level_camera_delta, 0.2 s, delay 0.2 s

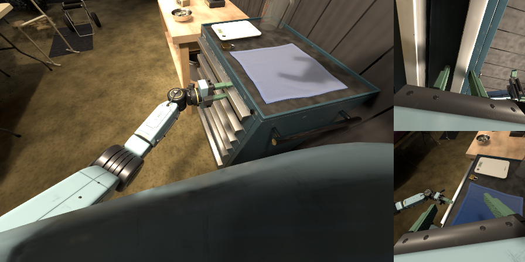R 269 67 391, -54 66 52, 67 -4 74, 110. L 126 372 419, 97 -1 26, 0 -100 -1, 44. Camera 436, 0 86 52, 100 0 0

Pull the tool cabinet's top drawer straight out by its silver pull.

L503500501500500500469
